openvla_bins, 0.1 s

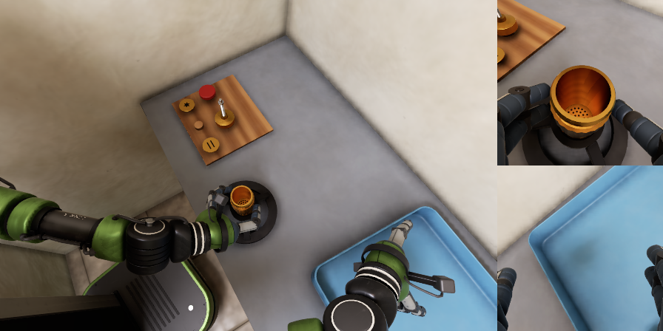R 296 186 503, 70 19 68, -6 98 -21, 126, tips 0 -75 146, 12 74 147, -12 74 147. L -17 84 637, 41 -37 83, 87 42 -24, 59, tips 0 39 145, 12 -37 146, -12 -38 146. Base. Camera 1522, -5 -41 -91

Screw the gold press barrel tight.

128 128 128 128 128 128 255 128 128 128 128 128 128 128 128 128 128 128 128 128 129 130 99 128 128 128 128 128 128 128 128 128 128 128 128
